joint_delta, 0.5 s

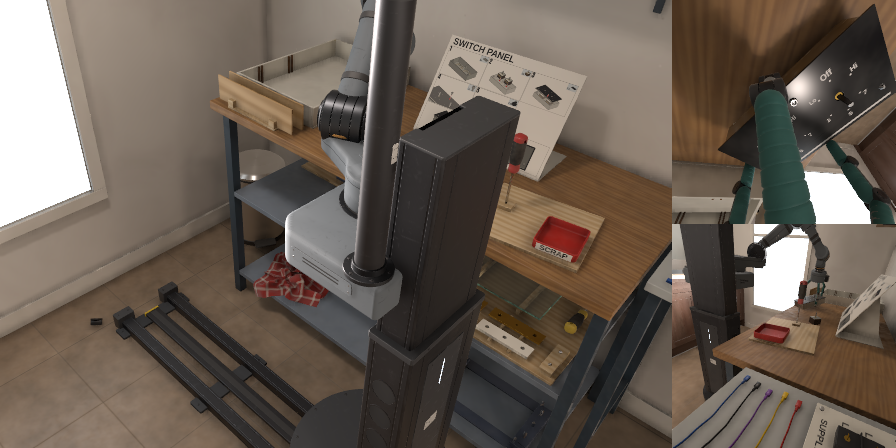R joints 23 43 42 99 11 46 25, 432 -402 913, 24 7 -97, -83 53 -17, 128. Torso joints 790. Base. Camera -528 802 1745, 52 -60 -60, -73 -68 5

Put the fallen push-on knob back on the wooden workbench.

R498500501500503497499490 B500500500
